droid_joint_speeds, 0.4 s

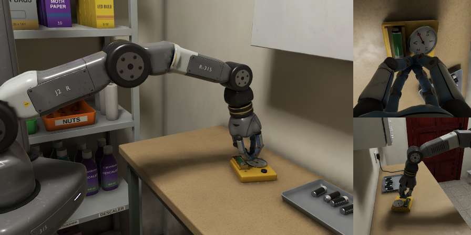R joints -39 63 43 -2 57 61, 489 367 919, 24 15 -96, 91 -37 17, 0, tips 0 -6 123, 8 0 124, 0 7 123, -8 0 124. Torso joints 222. Camera 502 -445 1297, -25 91 -33, 96 27 2

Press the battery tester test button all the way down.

[0.15, 0.20, -0.25, 0.08, -0.12, -0.19, 1.00, 0.000, 0.000, 0.000, 0.000, 0.000, 0.000, 0.000, 0.000, 0.000, 0.000, 0.000, 0.000, 0.000]
